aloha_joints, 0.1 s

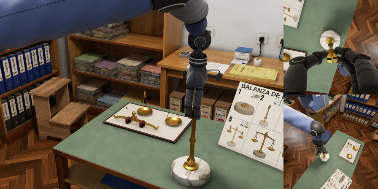R joints 121 56 -136 93 -72 15 -78, 762 -568 1128, -2 -2 -100, -94 -34 3, 18, tips 0 -21 175, 15 20 177, -15 20 177. Torso joints 857. Base. Camera -166 -1076 1670, 71 57 -41, 63 -78 0
[2.119, 0.972, -2.369, 1.617, -1.258, 0.266, -1.353, 0.12, 0.000, -0.021, 0.175, 0.015, 0.020, 0.177, -0.015, 0.020, 0.177, 0.857, 0.000, 0.000, 0.000]

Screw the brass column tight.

[2.091, 0.990, -2.313, 1.614, -1.294, 0.245, -1.196, 0.02, 0.000, -0.005, 0.169, 0.015, 0.007, 0.173, -0.015, 0.008, 0.173, 0.857, 0.000, 0.000, 0.000]
